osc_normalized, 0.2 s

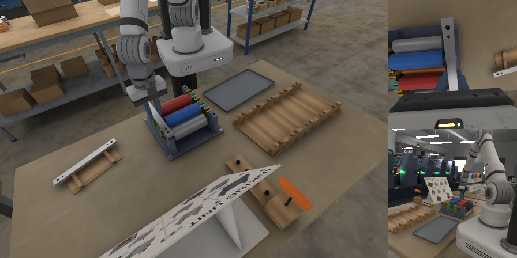R 474 -265 116, -1 0 -100, 20 -98 0, 21. Base. Camera 993 -272 552, -66 17 -73, 35 93 -9

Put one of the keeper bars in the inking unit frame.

[0.002, -0.001, -0.025, 0.000, 0.000, 0.000, 1.00, 0.000, 0.000, 0.000]
